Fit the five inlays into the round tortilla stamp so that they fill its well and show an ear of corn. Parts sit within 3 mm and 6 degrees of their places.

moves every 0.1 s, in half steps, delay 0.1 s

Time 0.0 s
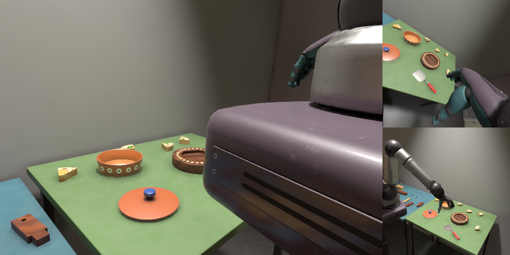C514 R578504407500600500443500582096t515488623i521606624m504606625r487607622l472604602e569397324

hold
Rm500498500
Ri498500500m500481499r500489501l500498501
Ri496500500m500456485r500458494l502476507
Ri495500500m502444462r502436467l506446496
Rm502458456r503448447l507438468
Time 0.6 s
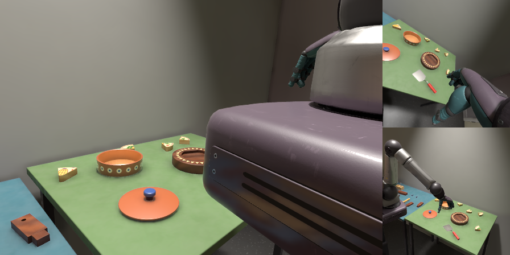C514 R578504407500600500443500582086t515488623i518605624m504573618r487578620l473590608e569397324

Ri498500500m502481468r502475456l504461454
Rl502488462
Rm500499494l500500484
Rm500500495r500501495l501500495
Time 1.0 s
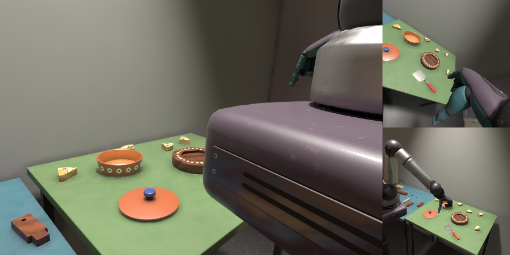C514 R578504407500600500443500582071t515488623i516605624m506543579r490539571l478538565e569397324

B501497503
B504489510
R500500500l500501499 B508476520
B513464530
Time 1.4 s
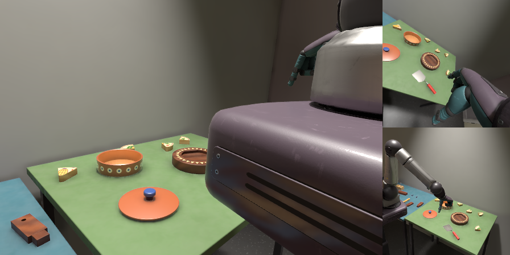C514 R578504408500600500442500582072t515488623i516605624m506543574r490540567l479538560e570397325

B517454539
R504502505 B521446546
B523441551
B525437554
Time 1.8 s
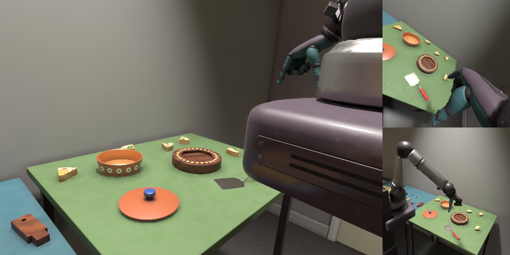C514 R577504425500600500434500575072t515488623i516605624m506543574r490540566l479539560e577397342

B525436556
B525437555
B523441552
B521447547
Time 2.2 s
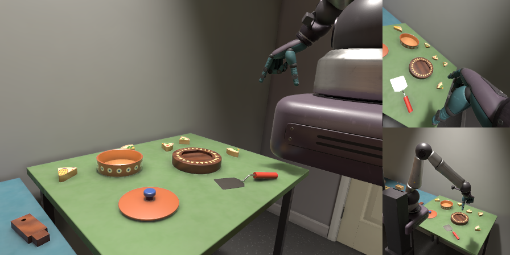C514 R570504454500600500422500562072t515488623i516605624m506543574r490540566l479539560e585397368

B518455540
B514464531
B509475522
B504487512
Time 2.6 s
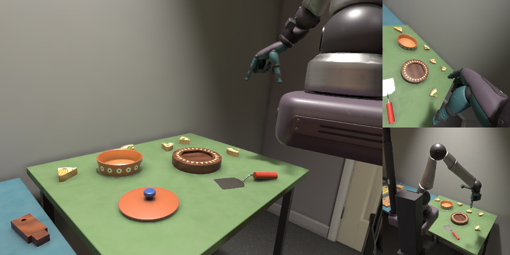C514 R563504471500600500416500554072t515488623i516605624m506543574r490540566l479539560e587397388

hold
hold
hold
hold
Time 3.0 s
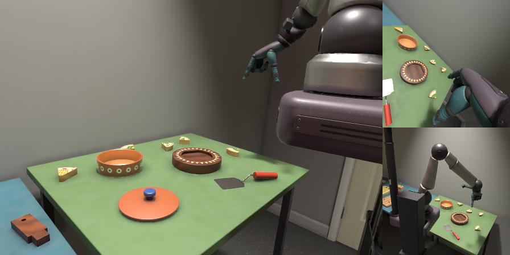C514 R562504471500600500415500552072t515488623i516605624m506543574r490540566l479539560e587397392

hold
hold
hold
Rt500501500i500499500
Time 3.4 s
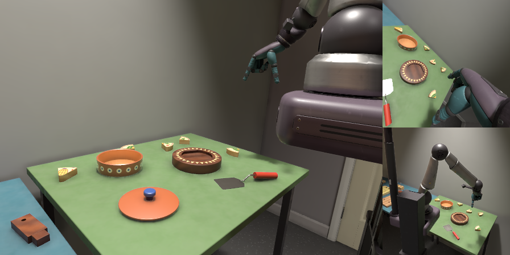C514 R562504472500600500415500553072t515488623i516605624m506543574r490540566l479539560e587397392

R496502502t500512501i499489501
R490508507500498500500
R474526521503494500500t500515501i500485501
R454544538504490498500t500506501i500493501
R429568557507484498500t500520500i501479500m500500498r500500498l500500498
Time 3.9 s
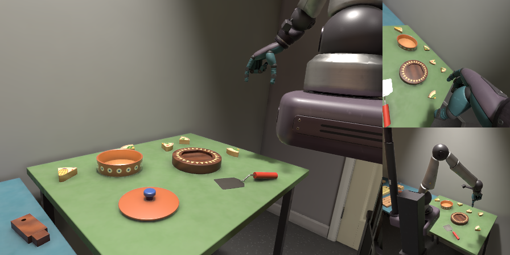C514 R561505473500600500414500552053t515500624i515593625m506543574r490540566l479539560e588398394

R409584574508480496500t500507500i500494500m501500500r500500499l501500500
R398598585510478497500t501521498i501481498m500500498r500500498l500500498
R391604591510478497500t500494500i500508500m500500501r500500501l500500501
R388606591511478498500
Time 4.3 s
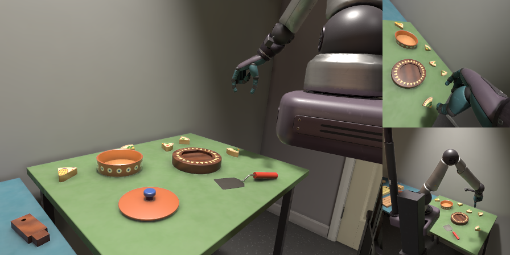C514 R548517484502600504410500543031t515515625i515578625m506543573r490540565l479539559e590406411

R388606591512476497500
R388606591512476497500
R388606591512476497500
R388606591513476500500
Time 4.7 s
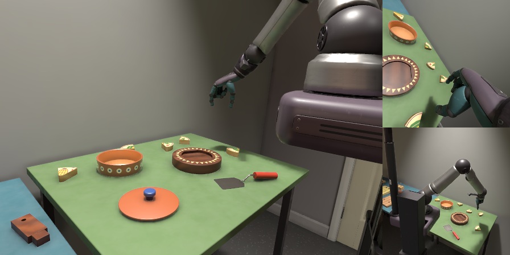C514 R530535500503600509405500530042t515508625i515586626m506543574r490540566l478539559e585422433

R388606591513476500500
R392606589512478501500
R396606587513478500500
R408604576510480500500
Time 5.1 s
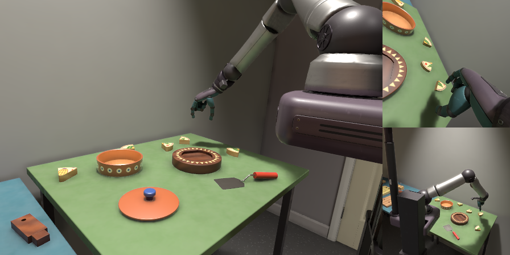C514 R512552515502599515402499517043t515507625i515586626m506543574r490540566l478539559e573444448

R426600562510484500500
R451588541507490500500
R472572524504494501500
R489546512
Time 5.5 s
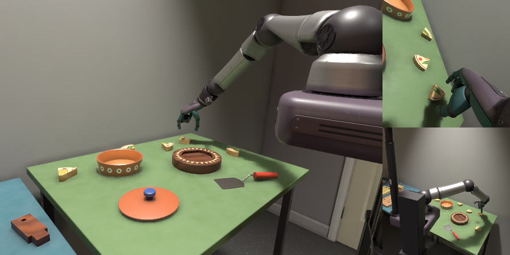C514 R498569526500598520400498507043t515507625i515586626m506543574r490540566l478539559e561467454

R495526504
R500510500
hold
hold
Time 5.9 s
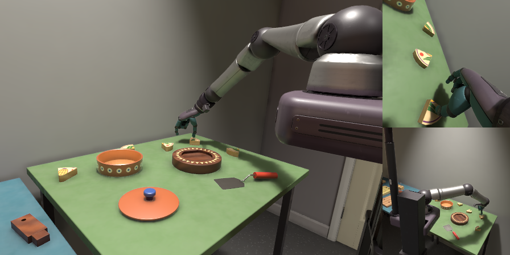C514 R497576528500598520400498506043t515507625i515586626m506543574r490540566l478539559e559475455

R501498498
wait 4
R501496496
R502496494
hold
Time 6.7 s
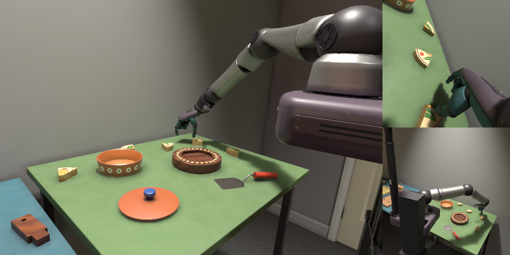C514 R497576528499598520400498506043t515507625i515586626m506543574r490540566l478539559e559475455

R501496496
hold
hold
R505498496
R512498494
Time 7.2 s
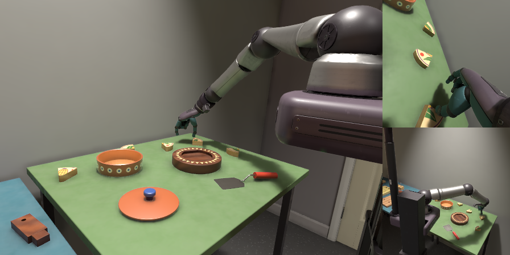C514 R497576528499598521400498506043t515507625i515586626m506543574r490540566l478539559e559475455

R529498492
R544496491
R562498492502500501500e542476501
R568498489e546476502
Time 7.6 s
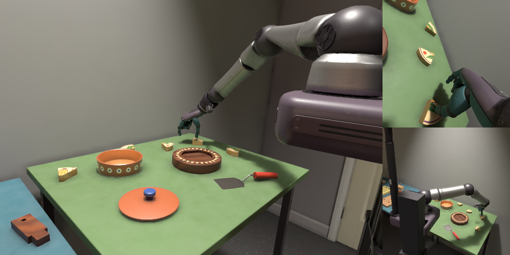C514 R501576527499598521400498506043t515507625i515586626m506543574r490540566l478539559e562473455

R561500489e540482503
R547502491e534490501
R528508493
R514514495
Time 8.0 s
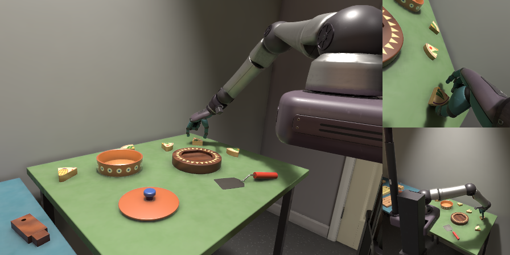C514 R511576526499598521400498506043t515507625i515586626m506543574r490540566l478539559e569470455

R505522496
R502524497t500503500i500497500
R501524498501500498500i500496500
R501520498
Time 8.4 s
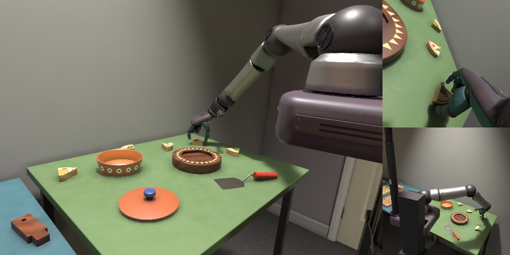C514 R512580526499598521400498506041t515508625i515585626m506543574r490540566l478539559e570472456

R501512498t500502500i500497500
Rt500502500
R500502497
Rt500502500i500497500
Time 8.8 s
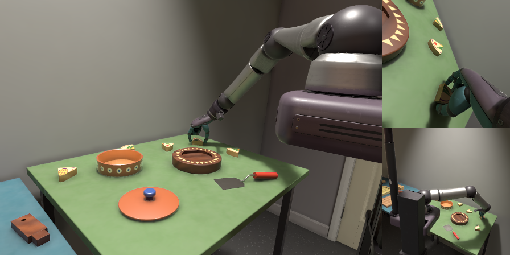C514 R512582526500598521400498506036t515511625i515581626m506543574r490540566l478539559e570474456

Rt500506499i500492499m500500498r500501498l501500498
Rt500503500i500495500m500500501r500501500l501500500
Rt500504500i500495500m500500501r500500501
Rt500501500i500499500m500500501r500500501
Rt500507499i500493499m500500499r500500499l500500499
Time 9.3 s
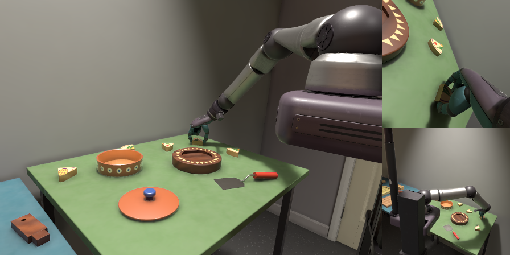C514 R512582526500598521400498506030t515515625i515576626m506543574r490540566l479539559e570475456

Rt501512498i501488498m500500497r500500497l500500497
Rt501514498i501486498m500500497
Rt501515498i502485497m500500497r500500497l501500497
Rt501515498m500500497r500500497
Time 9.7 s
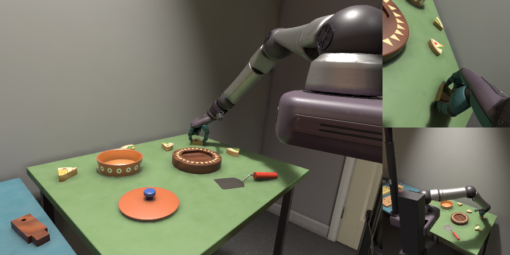C514 R512582526500598521400498506028t515516624i515574625m506543571r490540563l479539557e570475456

Rm500500497l501501498
Rm500500497r500500497l500500498
hold
Rm500500497r500501497l500500498
R502492497
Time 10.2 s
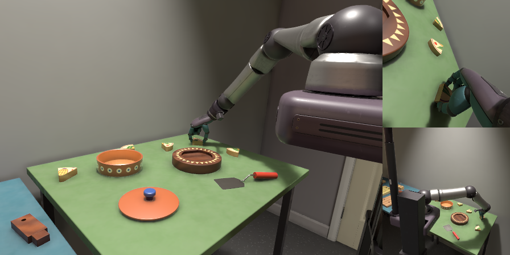C514 R512582526500598521400498506028t515516624i516574625m506544567r490540560l479540554e570475456

R502482497m500500497r500501498l500501498
R502460491
R503438480m500501498r500501498l500501499
R505422454
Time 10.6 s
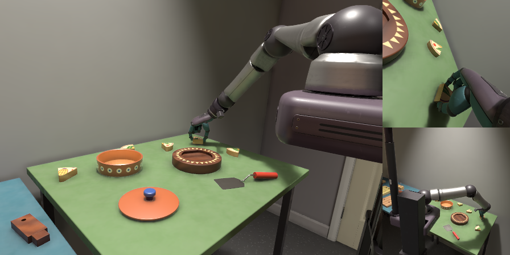C514 R512579526500598521400498506028t515516624i516574625m506544564r490541557l478541552e570473456

R508420423500498500500
R512438388m500501499r499501499l500501499
R514460362500496500500
R516480346
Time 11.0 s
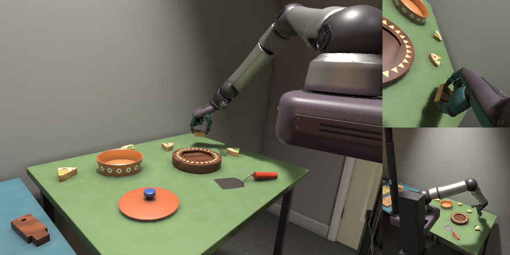C514 R513568513499598522400498506028t515516624i516574625m506545563r490542556l478542551e576457453

R516492339499496502500
R516496336
R516500339497496500500
R514504355498496499500
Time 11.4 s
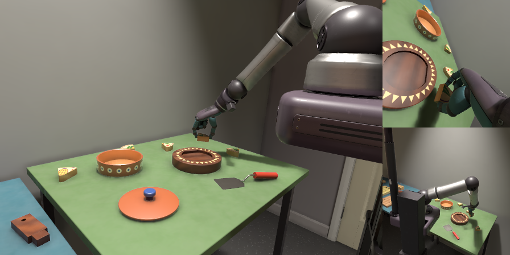C514 R516566488499598522400498504028t515516624i516574625m506545563r490543556l478542551e590448449

R512510378
R508520413500498500500
R505526446
R503524472
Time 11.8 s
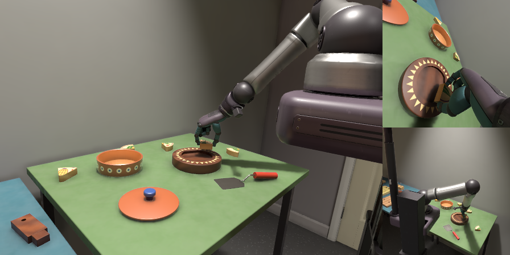C514 R518568469499598521400498503028t515516624i516574625m506545563r490543556l478542551e601450446

R501518488
hold
hold
hold
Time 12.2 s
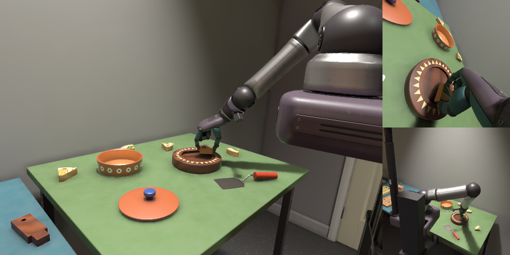C514 R518571467499598521400498502028t515516624i516574625m506545563r490543556l478542551e603454447

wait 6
R501500496503498500500
hold
R499504494
R498504496503500500500
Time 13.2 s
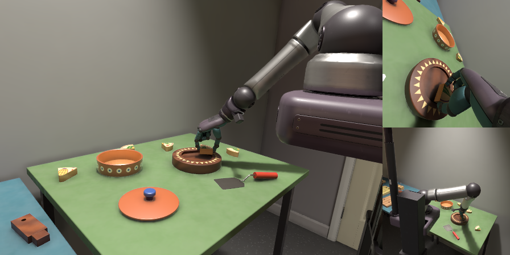C514 R518572467499598522400498502028t515516624i516574625m506545563r490543556l478542551e603455447

R500510497
R500512497
R503514500
R503512500
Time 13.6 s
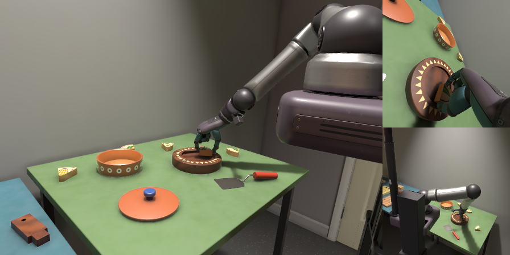C514 R518573467499597523400498502028t515516624i516574625m506545563r490543556l478542551e604457448

R504510501
R504506501
R503504502
Rt501512498i500489498
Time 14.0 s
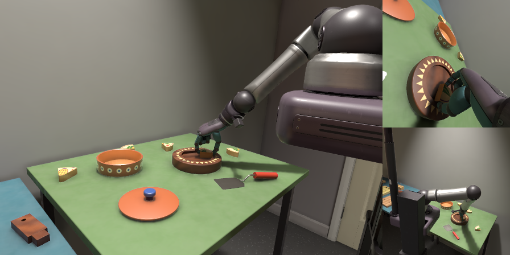C514 R518575467499597523400498502028t515516624i516574625m506545563r490543556l478542551e604459448

Rt500504500i500496500
R501500498t500499500i500501500
Rt500496500i501503500
Rt500495500i501504500
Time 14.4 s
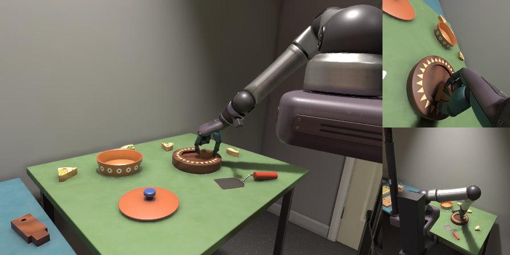C514 R518575468499597523400498502030t515515624i515576626m506545563r490543556l478542551e604459448

Rt500496500
hold
hold
Rt501498500
hold
Rt501498500
Rt501498500
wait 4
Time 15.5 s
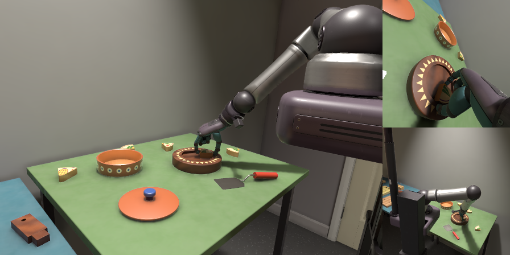C514 R518575468499597523400498502037t515510624i516579626m506545563r490543556l478542551e604459448

R501502498
hold
hold
hold
hold
Rt501499500
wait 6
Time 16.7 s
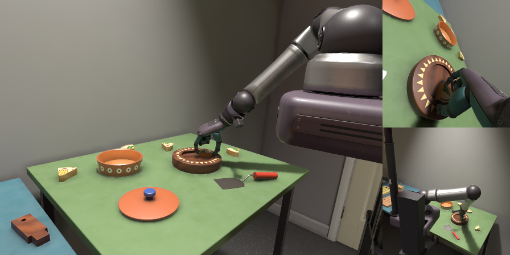C514 R518575468499597523400499502036t515511624i516579626m506545563r490543556l478542551e604459448

Rt501499501
hold
hold
R501502498t501499500
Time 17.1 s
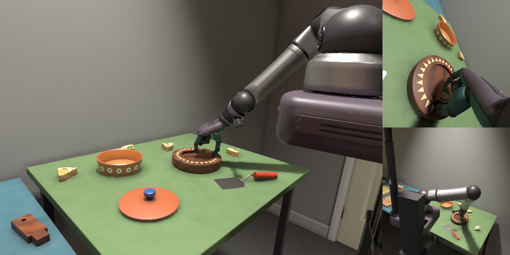C514 R518575468499597523400499502036t515511625i516579626m506545563r490543556l478542551e604459448

hold
hold
Rt501498500
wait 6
Rt501497500
hold
hold
hold
hold
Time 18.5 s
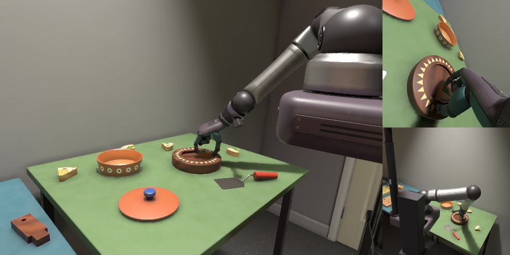C514 R518575468499597523400499502036t515511624i516579626m506545563r490543556l478542551e604459448

hold
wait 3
Rt501498500
hold
Rt501498499
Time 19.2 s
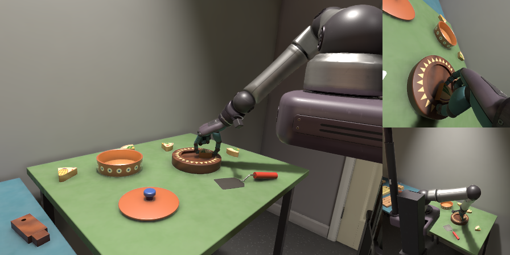C514 R518575468499597523400499502037t515511624i516579626m506545563r490543556l478542551e604459448

hold
hold
R501494498t501499500
R500484500
R495466504502498501500t501500501
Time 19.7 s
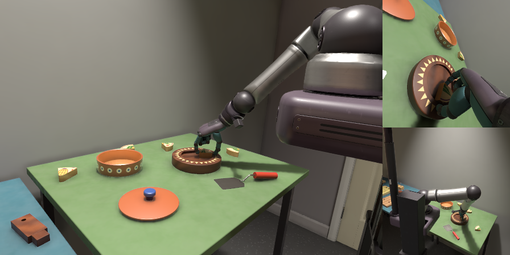C514 R518576468499597523400499502037t515510623i516579626m506545563r490543556l478542551e604459448

R487452510502496501500t499496501i499507500m500499505r500498503l500499501
R468454529500490500500i499508500m500499506r500498506l501498505
R448464549498484499500i499507500m500500506r500499505l500498504
R423478575497478500500m500500506r500500503l501498506e380466517
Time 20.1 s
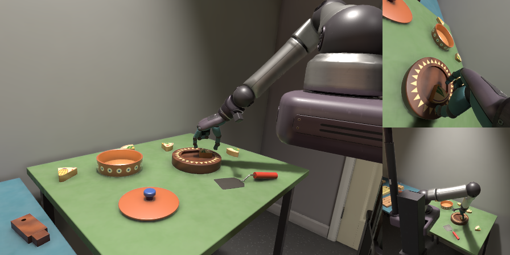C514 R517570470498597524400498500043t515507624i516585626m506544566r490541558l478541552e601453447

R406488592499472502500m500499505r500501504
R394494603499468502500i500501500m500499504l501500504
R391496608500466500500r500500502l501500502
R392498606498468499500m500500501r500500502
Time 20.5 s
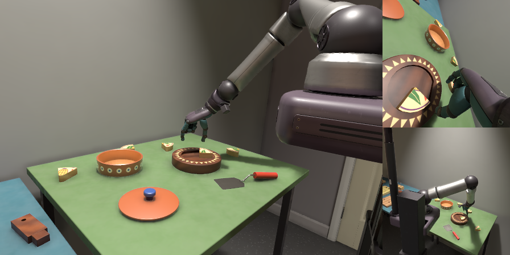C514 R503567483495597522401498486045t515505625i515588626m506544573r490541564l479539558e581449450

R395502601500468500500m500500501l500500501
R408514591500472500500r500499501
R426526574500478500500r500499501
R451538551500486500500
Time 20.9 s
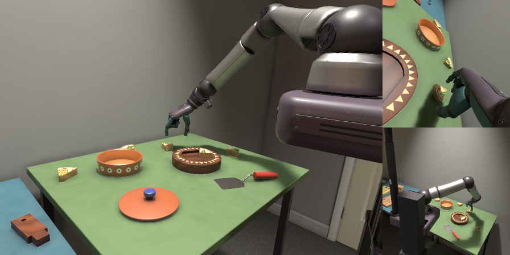C514 R485568500491598519405498468045t515505625i515588626m506543574r490541565l479539560e560460453

R471540531502492501500
R488534513502496501500
R496522505
R498510499
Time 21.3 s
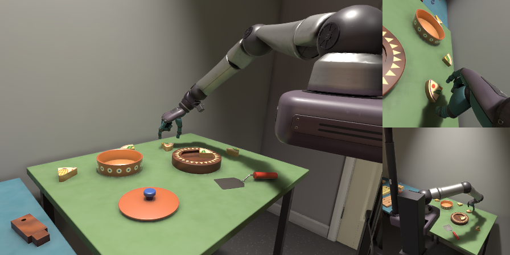C514 R479574507490598518408498462045t515505625i515588626m506544574r490540566l478539560e552474453

hold
hold
hold
R500502497
R500506497
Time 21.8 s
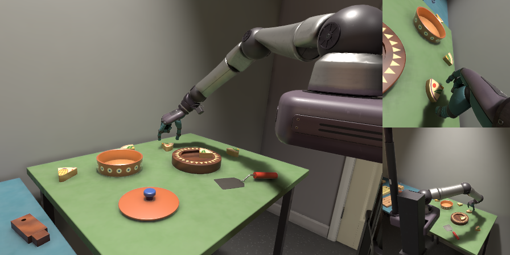C514 R478576508490598519408498461045t515505625i515588626m506544574r490540566l478539560e551476453

R498514496
R496522495t500503500i500497500
R498528496t500504500m500500499l500500499
R500528497501500498500i500497500m500500501l501500500
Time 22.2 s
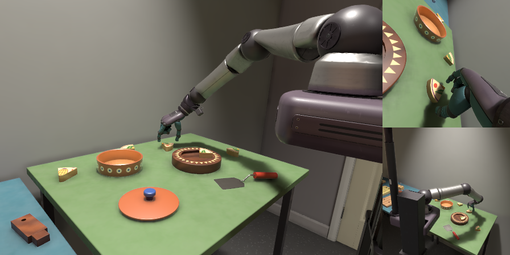C514 R478578507490598519408498461045t515506625i515588626m506544574r490540566l478539560e551478453

R501524496t500504500i500496500m500500501
R501516496t500501500i500498500m500500501
Rt500507500i500493500m500500498r500500498l500500499
R501502498t500502500i500498500m500500499r501500500l499500500
